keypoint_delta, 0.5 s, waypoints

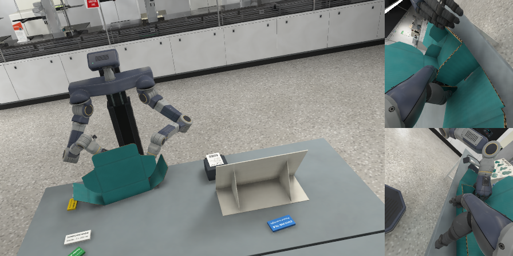R -613 1072 1519, 0 100 0, 100 0 6, 96, tips 15 -12 123, 21 106 124, 4 106 126, -11 106 121, -28 104 102. L -407 1108 1402, 12 90 -42, 94 3 33, 0, tips 9 -42 123, 19 -54 125, 1 -53 125, -13 -54 121, -29 -53 110. Base. Camera 1932, -7 50 86, 99 14 0

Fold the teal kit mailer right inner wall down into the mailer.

R512500469499500501500500500t500500500i500500500m500500500r498501500l500499500 L485531511541474476543478473t511462477i500521490m504513494r501504499l502502499 B500500500
